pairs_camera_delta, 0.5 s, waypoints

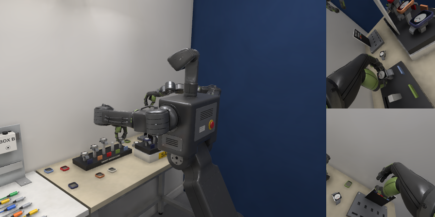R -104 -24 1689, -33 84 43, -73 -51 45, 16, tips 15 31 125, 24 62 125, 6 62 125, -10 40 66, -22 39 59. L -277 193 1572, -10 95 30, -62 18 -76, 28, tips 15 -24 124, 24 -67 126, 6 -68 125, -10 -43 56, -22 -42 51. Base. Camera 657, 3 -97 -23

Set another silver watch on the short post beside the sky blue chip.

R: position x=+0 y=+0 z=+0 grip=+1 thumb thumb_x=+0 thumb_y=+0 thumb_z=+0 index index_x=+0 index_y=+0 index_z=+0 middle middle_x=+0 middle_y=+0 middle_z=+0 ring ring_x=+0 ring_y=+0 ring_z=+0 little little_x=+0 little_y=+0 little_z=+0 | L: position x=+0 y=+9 z=+2 rotation rx=-0.5 ry=+0.6 rz=-0.4 grip=-15 thumb thumb_x=+1 thumb_y=-13 thumb_z=-3 index index_x=-1 index_y=+8 index_z=-2 middle middle_x=+0 middle_y=+5 middle_z=-2 ring ring_x=+0 ring_y=+0 ring_z=+0 little little_x=+0 little_y=+0 little_z=+0 | base forward=+0 left=+0 turn_left=+0.0
